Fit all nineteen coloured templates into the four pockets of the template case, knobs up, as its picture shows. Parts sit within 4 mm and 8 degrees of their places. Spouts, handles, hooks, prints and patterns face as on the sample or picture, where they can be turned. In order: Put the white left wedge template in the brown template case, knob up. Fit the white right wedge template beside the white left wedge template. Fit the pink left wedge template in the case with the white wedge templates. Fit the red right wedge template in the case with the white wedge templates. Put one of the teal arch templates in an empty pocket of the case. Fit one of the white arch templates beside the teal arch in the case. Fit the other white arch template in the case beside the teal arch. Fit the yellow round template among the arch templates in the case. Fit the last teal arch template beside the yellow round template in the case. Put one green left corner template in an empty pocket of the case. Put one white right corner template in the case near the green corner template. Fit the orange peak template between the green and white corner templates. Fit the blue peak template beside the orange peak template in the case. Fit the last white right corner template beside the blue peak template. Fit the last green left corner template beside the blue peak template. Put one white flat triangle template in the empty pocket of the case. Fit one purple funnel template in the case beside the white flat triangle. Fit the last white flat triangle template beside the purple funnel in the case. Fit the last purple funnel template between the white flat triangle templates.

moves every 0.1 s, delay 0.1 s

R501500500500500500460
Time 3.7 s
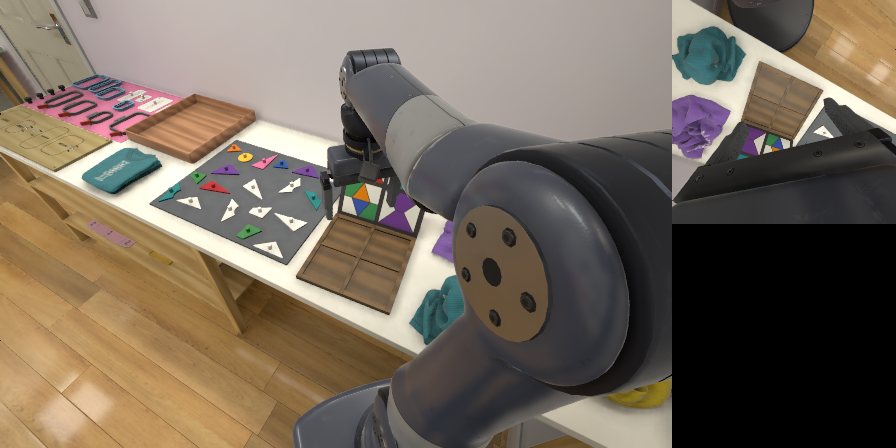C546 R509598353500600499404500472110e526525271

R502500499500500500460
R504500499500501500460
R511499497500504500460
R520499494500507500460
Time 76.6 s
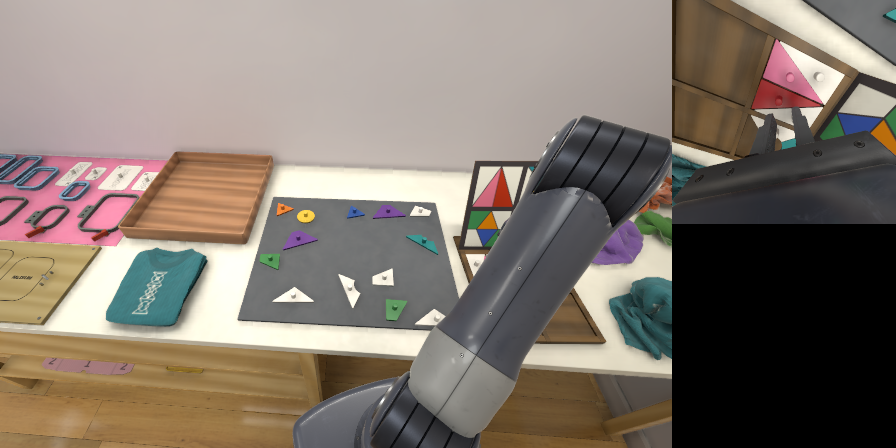C547 R605660366500600500437500578025e563547315

R447500494501518501500
R447500494501518501500
R448501493500518501500
R447501493500519501500
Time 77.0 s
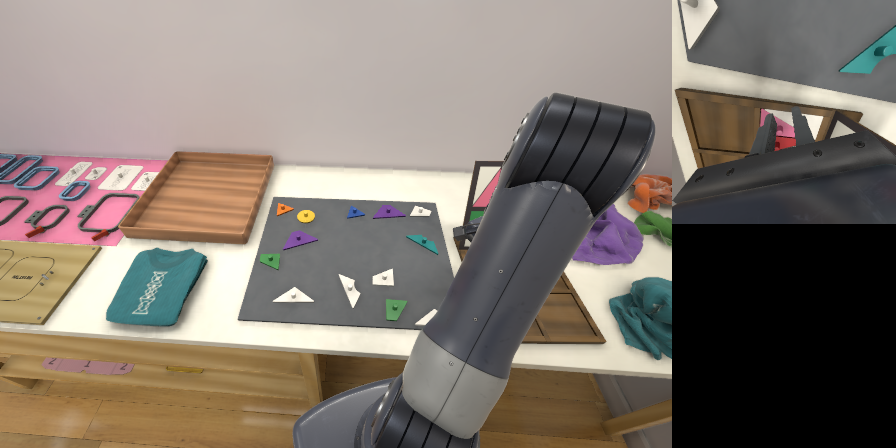C547 R582660363500600500461500592025e552540312

R448500493500519500500
R449501493500519500500
R448501494500519501500
R448501494500518501500
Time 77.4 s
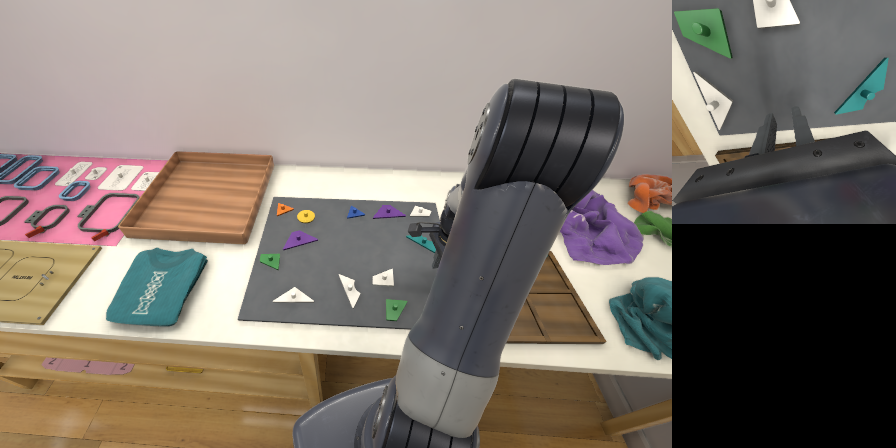C546 R559660360501600500489500599025e540536309

R447501493500519501500
R447501493500519501500
R447501493500519501500
R448501494501519501500
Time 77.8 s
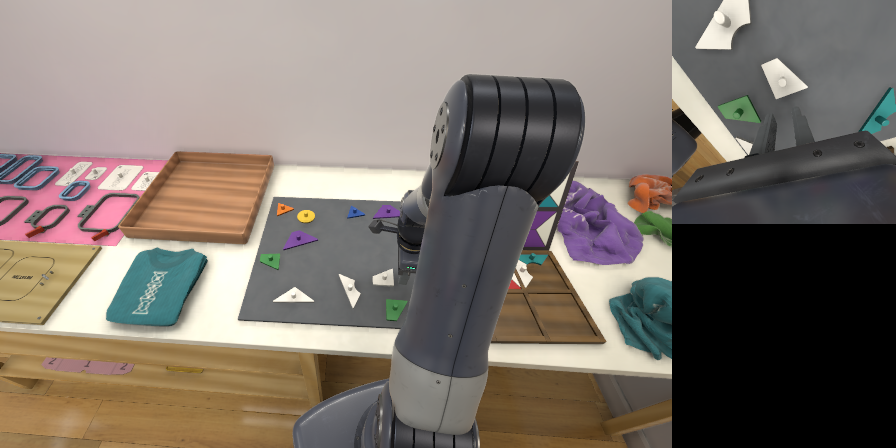C546 R536661357500600499517501599025e530534307

R450500494501518501500
R454500494500516501500
R462501495500513501500
R475501497500509501500
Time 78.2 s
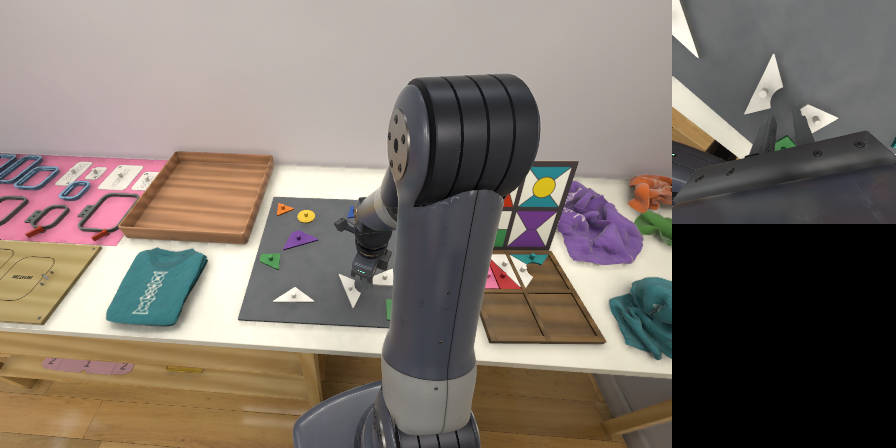C546 R514661354500600500542500591025e521533306

R487500499500505501500
R494500499500503501500
hold
hold
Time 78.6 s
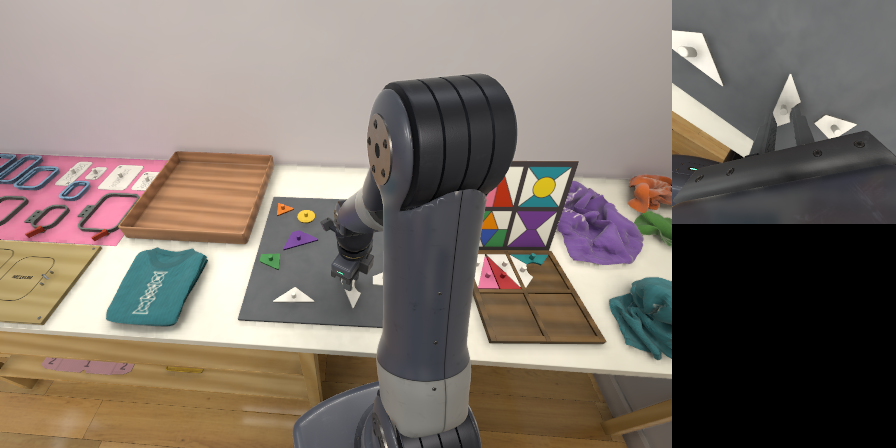C546 R507661353500600500551500586025e518533306

hold
R501503500
R501510500
R500513500
R500513500
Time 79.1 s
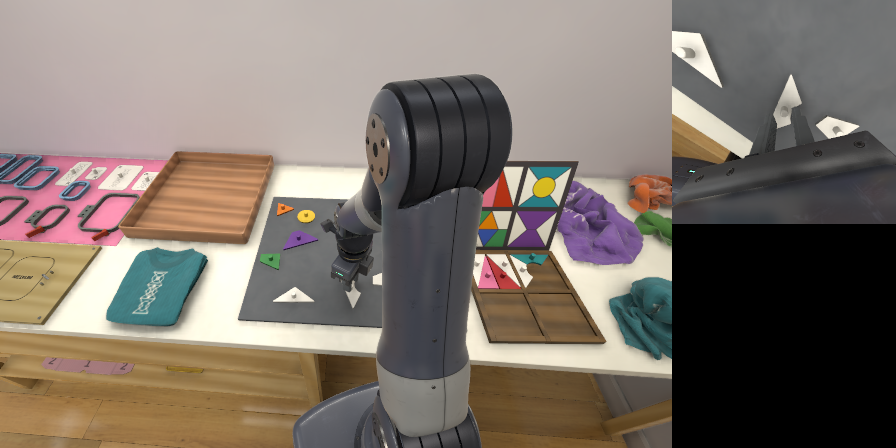C546 R507664353500600500551500586025e517535309

R500510500
hold
hold
hold
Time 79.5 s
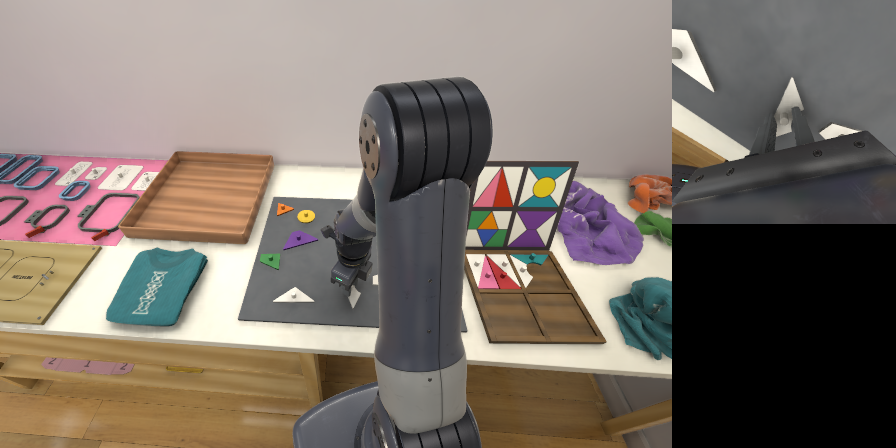C547 R506668353500600500551500586025e517536311

R501499500500500500475
hold
hold
R500500499
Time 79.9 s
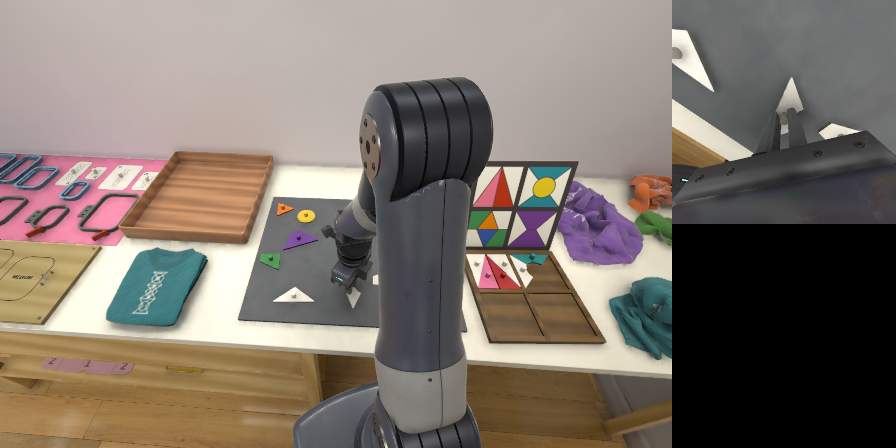C547 R507668353500600500551500586011e517536311

hold
hold
R501497500
R501492500
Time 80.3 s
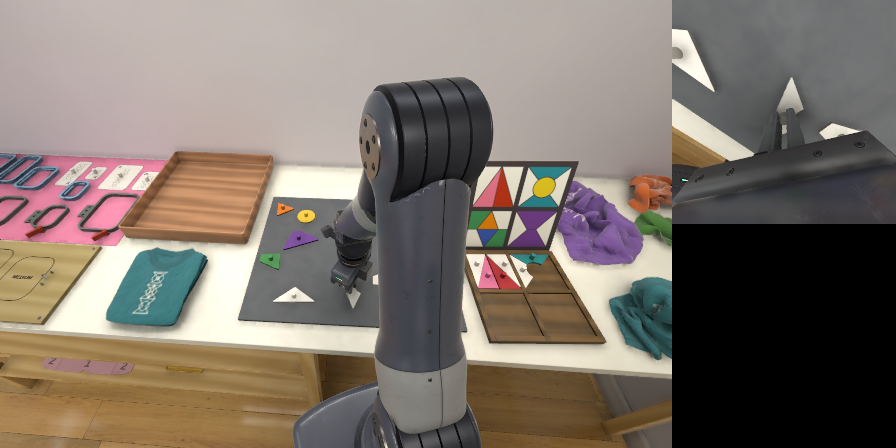C547 R506668353500600500551500586010e517536311

R504486500500498500500
R510481500500494500500
R522480502500487500500
R538483504500478499500
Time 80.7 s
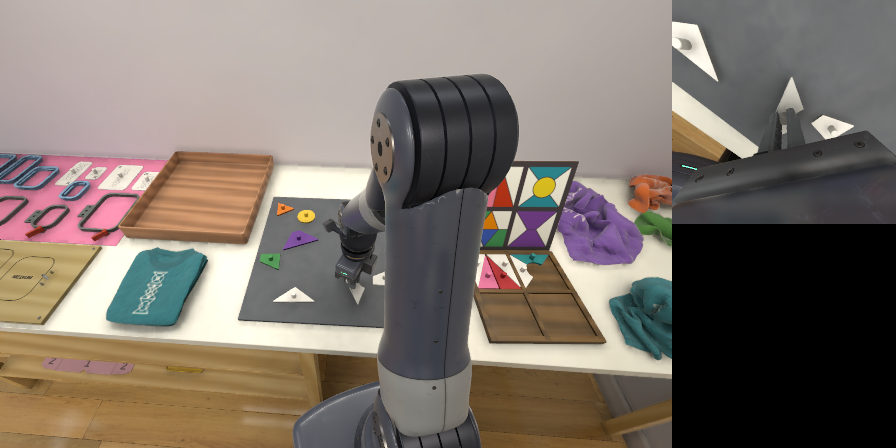C546 R510661353499600500545500589010e519533306

R551490505500470499500
R559496506500465499500
R565499506500462499500
R565500506499462499500
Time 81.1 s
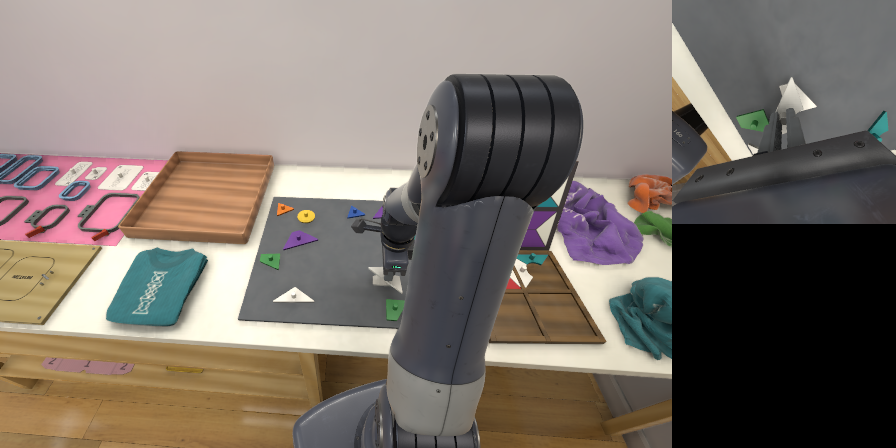C546 R533657356499600500499500600010e528532303

R565501506499461499500
R565501506500461499500
R565500506500461499500
R565500506500461499500
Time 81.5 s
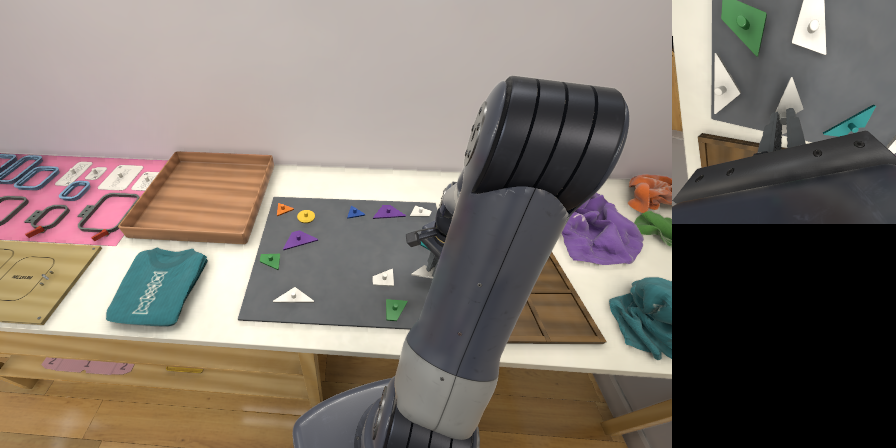C546 R561657359499600500444500583010e539534307

R565500506500462499500
R565500506500462499500
R566500507500460499500
R566500507500460499500
